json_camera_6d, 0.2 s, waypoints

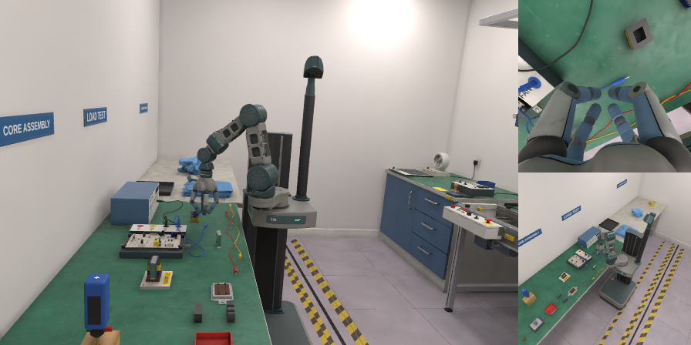R -256 176 1777, -8 99 15, 97 4 25, 23, tips 0 -21 157, 21 0 158, 0 21 157, -21 0 157. Base. Camera 607, 6 -98 -18
{"arm": {"position": [-0.256, 0.176, 1.777], "rotation": [-0.241, -0.166, 0.956, 0.968, 0.036, 0.250], "gripper": 0.023, "thumb": [0.000, -0.021, 0.157], "index": [0.021, 0.000, 0.158], "middle": [0.000, 0.021, 0.157], "ring": [-0.021, 0.000, 0.157]}, "base": [0.000, 0.000, 0.000]}

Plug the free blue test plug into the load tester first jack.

{"arm": {"position": [-0.251, 0.196, 1.793], "rotation": [0.008, -0.124, 0.992, 0.998, 0.068, 0.001], "gripper": 0.023, "thumb": [0.000, -0.021, 0.157], "index": [0.022, 0.000, 0.157], "middle": [0.000, 0.021, 0.157], "ring": [-0.022, 0.000, 0.157]}, "base": [0.000, 0.000, 0.000]}
